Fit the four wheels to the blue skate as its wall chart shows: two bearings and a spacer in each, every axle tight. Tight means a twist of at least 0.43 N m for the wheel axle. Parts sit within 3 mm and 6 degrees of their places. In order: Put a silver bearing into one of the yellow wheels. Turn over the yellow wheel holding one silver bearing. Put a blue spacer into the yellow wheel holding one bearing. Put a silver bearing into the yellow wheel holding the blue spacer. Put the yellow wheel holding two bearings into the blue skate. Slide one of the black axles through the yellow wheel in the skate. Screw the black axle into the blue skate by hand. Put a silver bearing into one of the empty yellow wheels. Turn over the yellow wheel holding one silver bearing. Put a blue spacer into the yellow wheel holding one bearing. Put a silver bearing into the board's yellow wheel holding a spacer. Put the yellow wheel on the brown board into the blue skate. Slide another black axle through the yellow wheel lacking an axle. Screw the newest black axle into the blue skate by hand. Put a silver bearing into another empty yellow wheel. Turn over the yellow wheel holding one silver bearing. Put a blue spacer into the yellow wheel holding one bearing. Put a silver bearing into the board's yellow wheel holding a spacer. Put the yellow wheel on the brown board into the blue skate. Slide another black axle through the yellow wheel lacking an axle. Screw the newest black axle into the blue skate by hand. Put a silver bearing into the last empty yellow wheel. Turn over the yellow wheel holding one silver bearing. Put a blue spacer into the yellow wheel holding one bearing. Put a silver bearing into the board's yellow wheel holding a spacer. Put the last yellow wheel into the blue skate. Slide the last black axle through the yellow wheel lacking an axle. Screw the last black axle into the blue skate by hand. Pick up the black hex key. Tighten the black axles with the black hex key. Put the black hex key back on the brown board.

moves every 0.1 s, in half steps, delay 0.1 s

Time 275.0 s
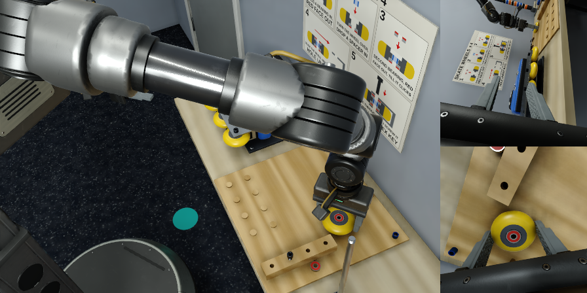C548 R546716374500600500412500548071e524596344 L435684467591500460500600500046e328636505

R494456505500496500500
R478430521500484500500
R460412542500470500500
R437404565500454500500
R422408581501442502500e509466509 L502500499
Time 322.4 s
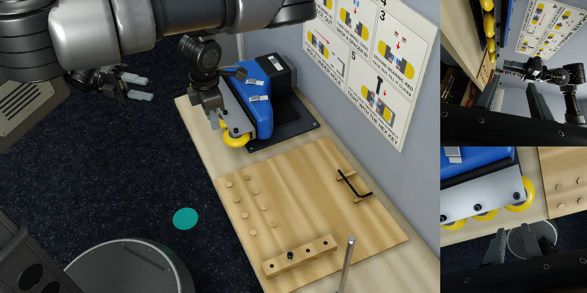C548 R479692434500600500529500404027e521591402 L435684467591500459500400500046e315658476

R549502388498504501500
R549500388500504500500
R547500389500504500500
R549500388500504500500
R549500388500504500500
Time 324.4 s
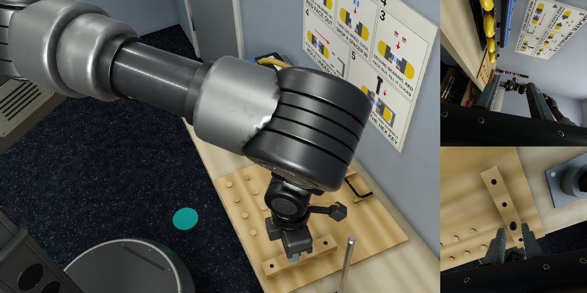C548 R516704352500600500519500402027e517580320 L435684467591500459500400500046e315658476

R500522500
R500518500
R498510501
R498504501
hold
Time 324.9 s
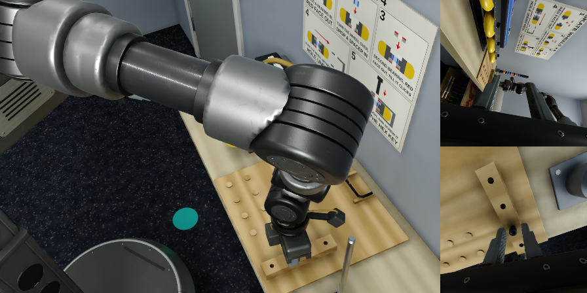C548 R516709351500600500519500402027e519582324 L435684467591500459500400500046e315658476

hold
R500500500500500500473
hold
hold
hold
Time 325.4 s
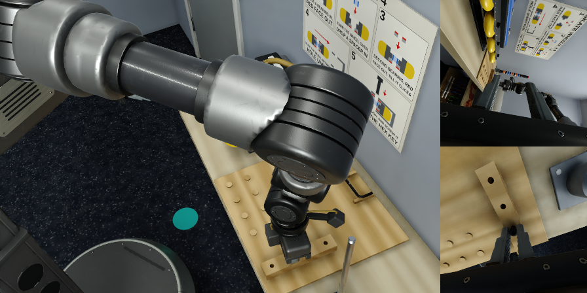C548 R516709352500600500519500402012e519583324 L435684467591500459500400500046e315658476

hold
hold
R500478500
R500454500
R498430505500496500500
R494414516500490500500
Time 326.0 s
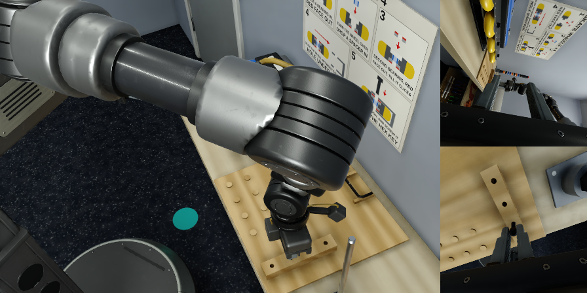C548 R516702352500600500519500402012e517580320 L435684467591500459500400500046e315658476

R486416541500472500500
R477432572498452501500
R471460596498438501500
R467482613498428501500
R465496618498424501500
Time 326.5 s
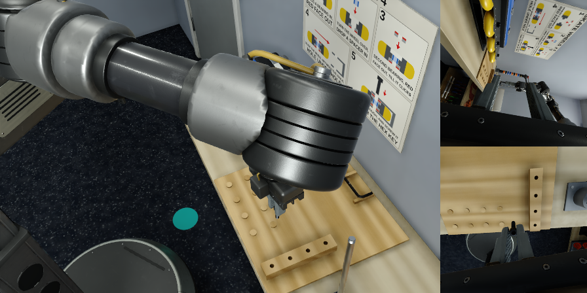C548 R510685369500600500556500417012e516577318 L435684467591500459500400500046e315658476

R463500617500422500500
R460500616500422500500
R462498616500424500500
R463498617501426502500e519520636
R463500617501424502500e509512638
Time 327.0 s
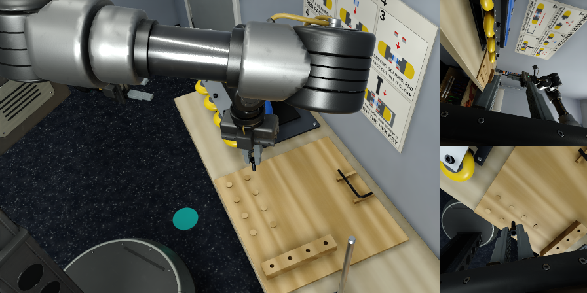C548 R500685401500600500597500476012e527586351 L435684467591500459500400500046e315658476

R464500617500424500500e499510636
R462500616500424500500e489510632
R462498616502424499500e478506628
R462498616502424499500
R464500615502424499500
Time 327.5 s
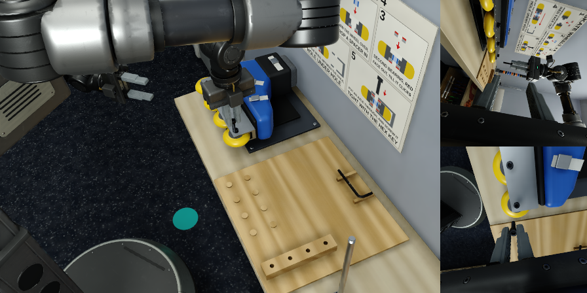C548 R490685433500600500589500547012e526589388 L435684467591500459500400500046e315658476

R464500617500424500500
R463498617500424500500
R462498616502424499500
R462498616503424501500
R463500613500424500500
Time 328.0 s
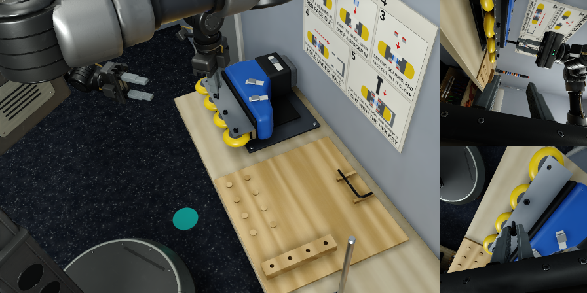C548 R479685465500600500535500594012e513589418 L435684467591500459500400500046e315658476

R466500605502426499500
R471498596502432499500
R480498568502450499500
R487498541502468499500
R495500518500484500500
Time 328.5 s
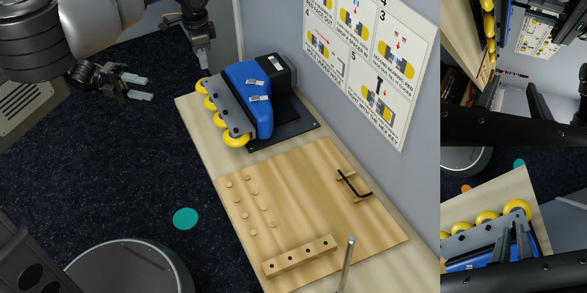C548 R471685489500600500478500597012e495586439 L434684467591500459500400500046e315658476

hold
hold
hold
hold
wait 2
R500510500
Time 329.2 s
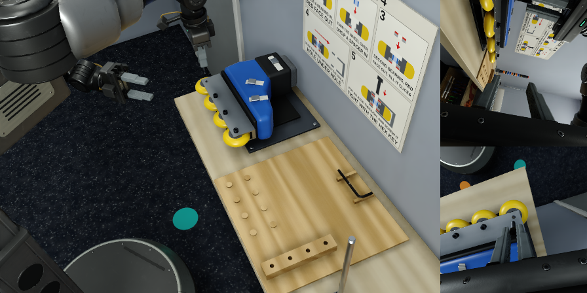C548 R471685490500600500473500596012e492586441 L435684467591500459500400500046e315658476

R500520500
R500526500
R500528500
R500522500
R500512500
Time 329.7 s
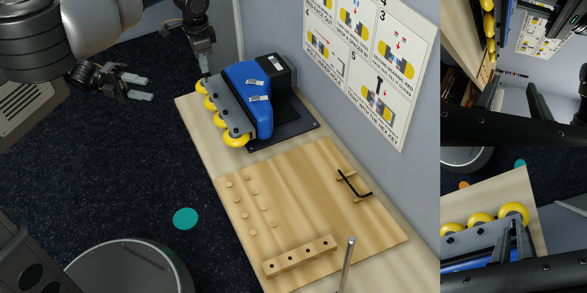C548 R471691490500600499473501596012e491590442 L435684467591500459500400500046e315658476

R500508500
R500508500
R500514500
R498522501
R497526499
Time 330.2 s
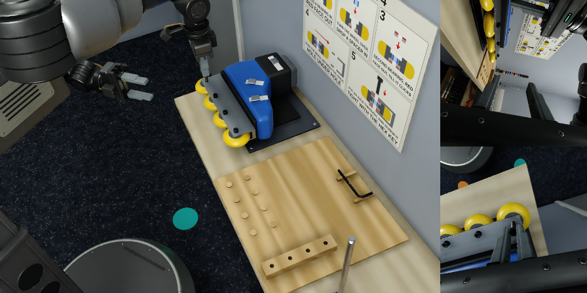C548 R471694490500600500474500596012e490592442 L435684467591500459500400500046e315658476

R500528500
R502524499
R502514499
R500506500
hold
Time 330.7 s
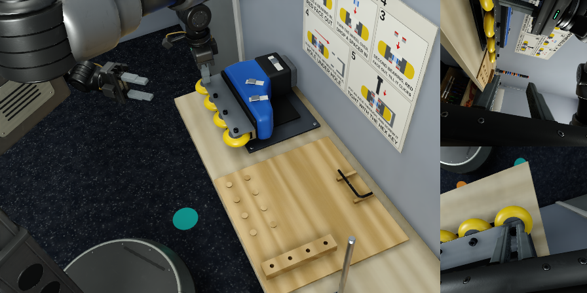C548 R471699490500600500473500596012e488596442 L435684467591500459500400500046e315658476

hold
R500504500500548500500
R500504500500598500500
R500504500502616499500
R500504500502618499500
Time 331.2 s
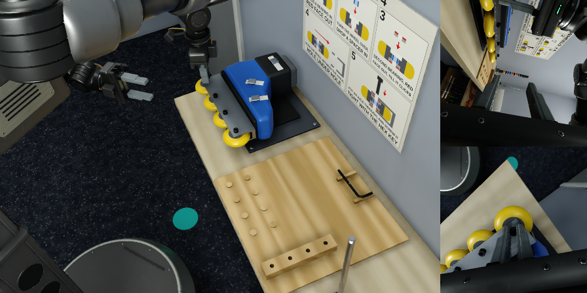C548 R471699490500600500520500598012e488599441 L435684467591500459500400500046e315658476

R500504500501618502500
R500504500501618502500
R500504500500620500500
R500504500500620500500
R498504501500618500500
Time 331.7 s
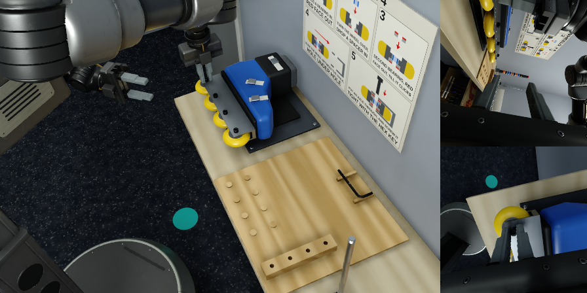C548 R471699490500600500596500526012e488606438 L435684467591500459500400500046e315658476

R498504501500620500500e498510495
R498504501500618500500e499500498
R500504500500618500500e500502500
R500504500500618500500e499504498
R500504500500618500500e500500500
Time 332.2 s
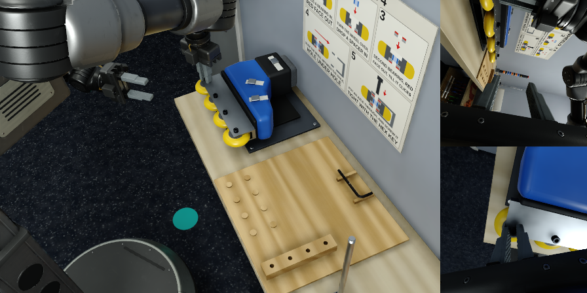C548 R471699490500600500567500425012e488609437 L435684467591500459500400500046e315658476

R500504500500620500500
R500504500500620500500e497506499
R500504500500618500500e498498501
R500504500500618500500e498500501
R500504500500618500500e498504501
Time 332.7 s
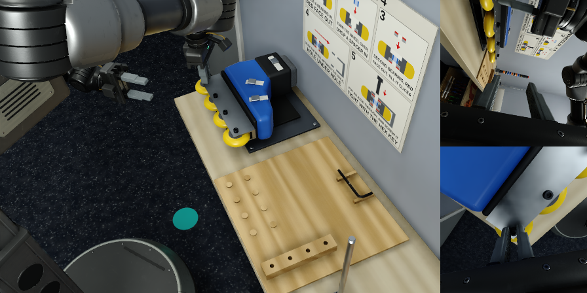C548 R471700490500600500463500407012e488609437 L434684467591500459500400500046e315658476

R500504500500620500500e500502500
R500504500500618500500e500500500
R500504500500618500500e499504498
R500504500500618500500e499502498
R500504500501620502500e501504497
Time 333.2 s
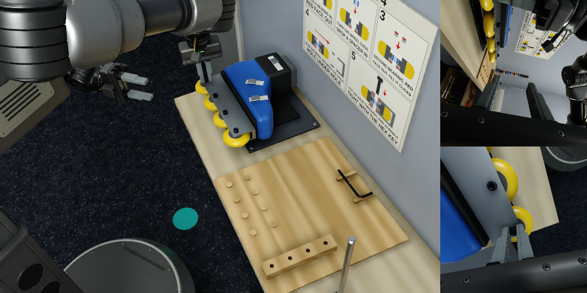C548 R471700490500600500400500492012e488609437 L435684467591500459500400500046e315658476

R500504500501620502500e499506498
R500504500500610500500
R500504500500570500500
hold
hold
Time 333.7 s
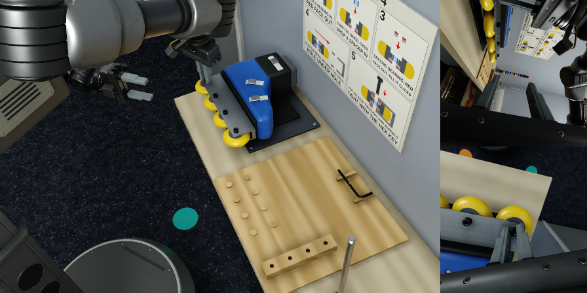C548 R471700490500600500429500570012e487611436 L435684467591500459500400500046e315658476

hold
R500504500500502500514
R500504500500494500509
R500504500500450500500
R500500500500406500500
R498498501501386502500e507472510
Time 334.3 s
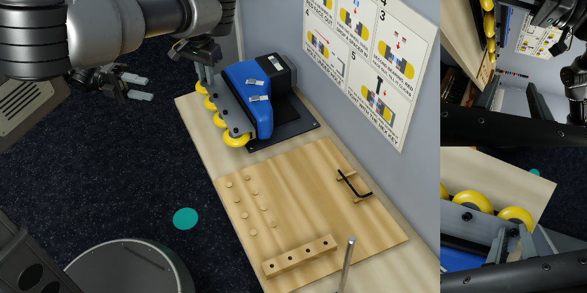C548 R471700490500600500414500550021e487611436 L435684467591500459500400500046e315658476

R499498498500384500500
R500498500500382500500
R500500500500380500500
R500500500500384500500
R500498500500382500500e499468513
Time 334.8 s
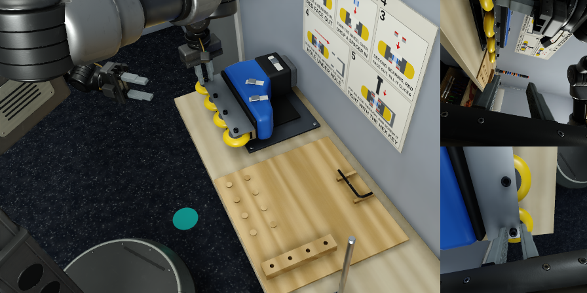C548 R471700490500600500416500445021e488604439 L435684467591500459500400500046e315658476

R500500500500380500500
R500500500500382500500
R500500500500384500500
R500498500500382500500e491466515
R500500500500382500500
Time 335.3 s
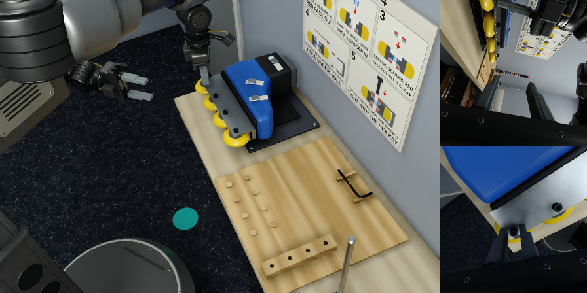C548 R471700490500600500513500401021e487596442 L435684467591500459500400500046e315658476

R500498500500382500500
R500500500500384500500e497488503
R500500500501382502500e502498499
R502500499500382500500e502500499
R500498500500382500500e500498500
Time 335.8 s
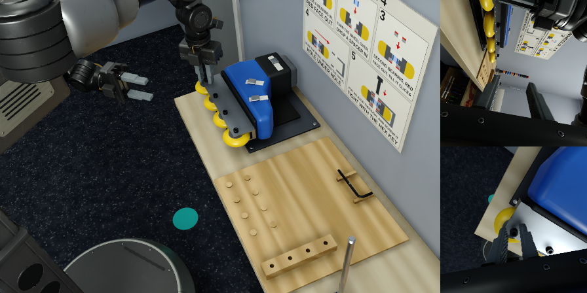C548 R471700490500600500595500468021e485591445 L435684467591500459500400500046e315658476

R497500499500382500500e500500500
R500500500500384500500e501500497
R500500500500382500500e501500497
R500500500500390500487e500498500
R500500500500432500500
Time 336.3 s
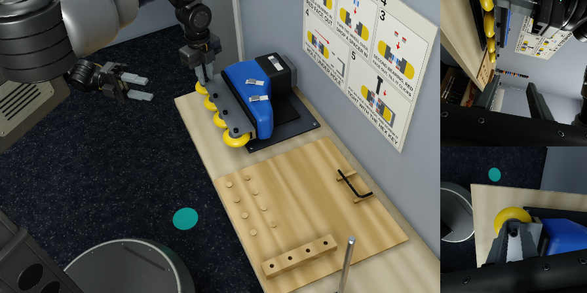C548 R471700490500600500571500571021e485591445 L435684467591500459500400500046e315658476

R500500500500476500500
hold
R500498500500508500500
R500498500500550500500
R500498500500594500500
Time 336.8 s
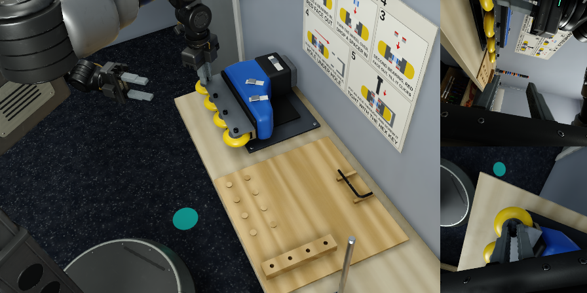C548 R471700490500600500560500580012e485590445 L435684467591500459500400500046e315659476

R500500500500616500500
R500500500500618500500
R500500500500620500500
R500500500500616500500
R500500500502618499500
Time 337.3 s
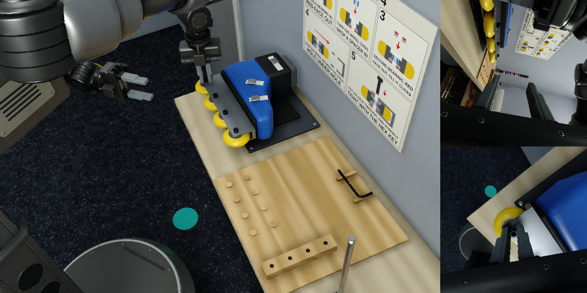C548 R471700490500600499599500484012e487598442 L435684467591500459500400500046e315658476

R500500500502620499500
R500500500500618500500
R500500500500616500500
R498500501500618500500
R498500501501618502500
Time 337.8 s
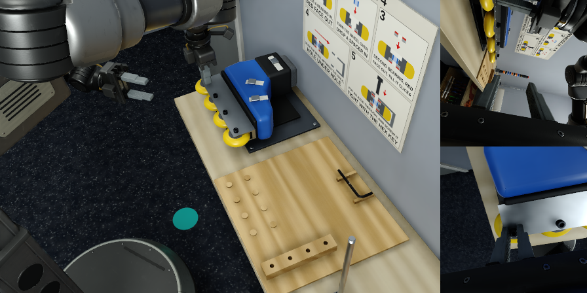C548 R471700490500600500529500404012e488606438 L435684467591500459500400500046e315658476

R498500501501618502500e499514492
R500500500500616500500e499504498
R500500500500618500500e500500500
R500500500500620500500e500500500
R500500500500618500500e499500503
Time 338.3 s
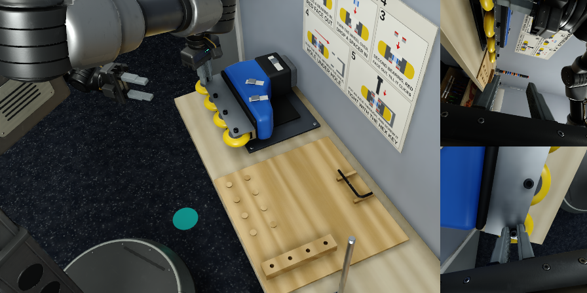C548 R471700490500600500426500432012e488610437 L435684467591500459500400500046e315658476

R500500500500618500500e500502500
R500500500500618500500e500500500
R500500500500618500500e500500500
R500500500500620500500e500502500
R500500500500610500500
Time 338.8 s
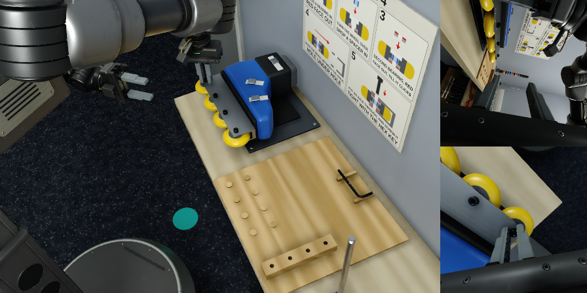C548 R471700490500600500407500536012e488610437 L435684467591500459500400500046e315658476

R500500500500568500500
R500500500500524500500
hold
hold
R500500500500500500514
R500500500500500500509
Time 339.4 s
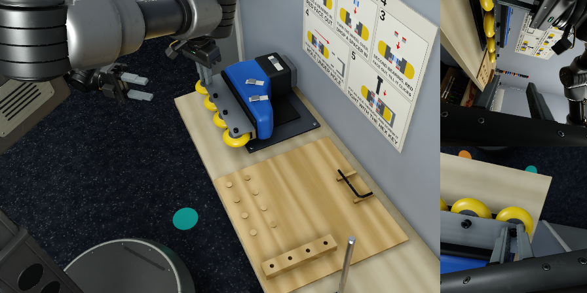C548 R471701490500600500430500571012e487611436 L435684467591500459500400500046e315658476

hold
hold
hold
hold
R500498500500492500500
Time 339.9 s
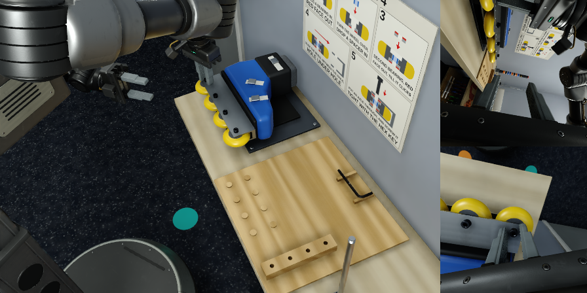C548 R471701490500600500430500571021e487611436 L435684467591500459500400500046e315658476

R500498500500450500500
R500500500500406500500
R500500500500386500500e505472511
R500500500500380500500
R500498500500382500500
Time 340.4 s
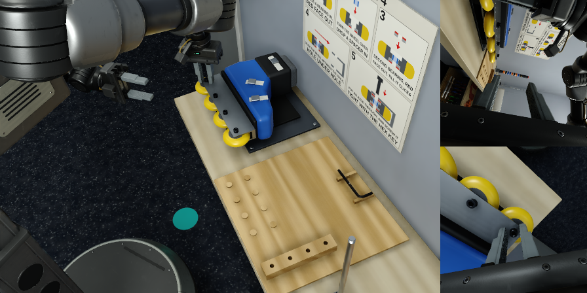C548 R471701490500600500402500520021e488608437 L435684467591500459500400500046e315658476

R498498501500382500500
R500498500500382500500
R500500500500382500500e498468514
R500500500500382500500
R500498500500384500500
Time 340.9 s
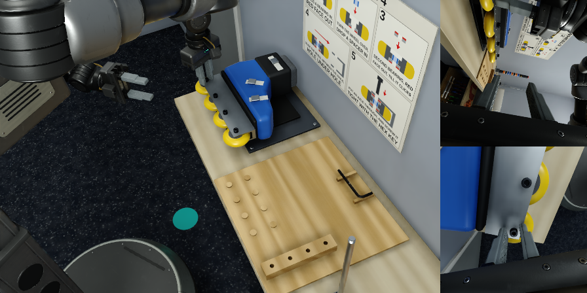C548 R471700490500600500440500420021e488600441 L435684467591500459500400500046e315658476

R499498498500382500500
R500498500500382500500
R500500500500382500500e489468516
R500500500500384500500
R500498500500382500500e496486506
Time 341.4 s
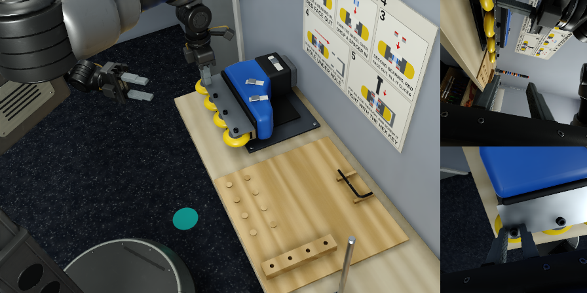C548 R471700490500600500545500411021e486593444 L435684467591500459500400500046e315658476

R498498501500382500500e500500500
R502500499500382500500e500498500
R502500499501382502500e504504498
R500500500500380500500e503504497
R500500500500382500500e500502500
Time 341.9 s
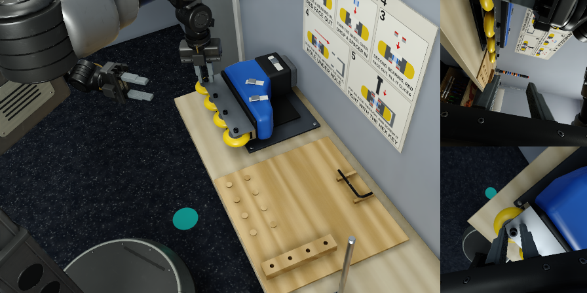C548 R471700490500600500600500501021e486591445 L435684467591500459500400500046e315658476

R498498501500384500500e500498500
R500498500500390500487e502502499
R500500500500432500500
R500500500500476500500
hold
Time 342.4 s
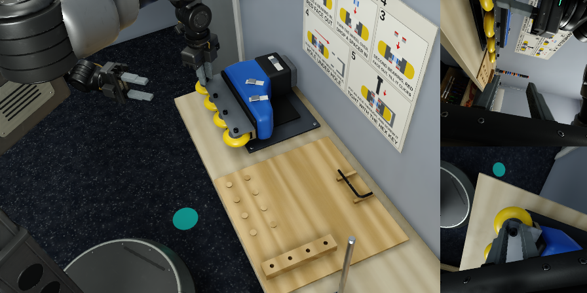C548 R471700490500600500556500583018e486591445 L435684467591500459500400500046e315658476

hold
hold
R500500500500508500495
R500500500500550500500
R500500500500594500500
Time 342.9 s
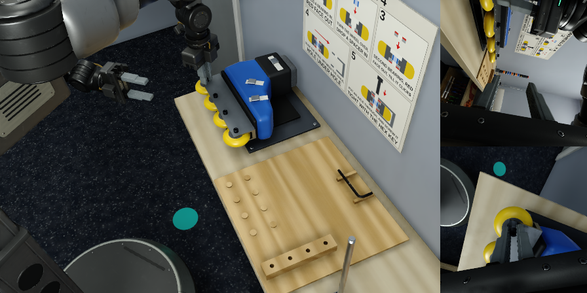C548 R471700490500600500560500580012e485591445 L435684467591500459500400500046e315658476

R500500500500616500500
R500500500502618499500
R500500500502618499500
R500500500500618500500
R500500500500618500500
